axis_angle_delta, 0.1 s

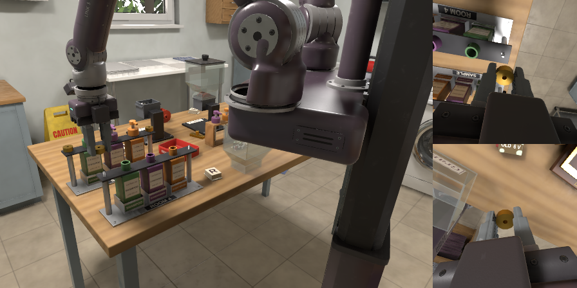R 245 -396 200, 0 0 -100, 36 -93 0, 27. L 456 213 202, 1 -1 -100, 34 94 -1, 27. Base. Camera -102 689 521, 41 -82 -40, -89 -46 3

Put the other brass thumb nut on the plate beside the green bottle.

right position: -0.1 -0.4 -0.1; rotation: 0.96 -0.19 -0.20 0.2; gripper: 2.1
left position: -0.1 -0.4 0.1; rotation: 1.00 -0.01 -0.09 0.3; gripper: 2.1
base: 0.0 -0.1 0.0
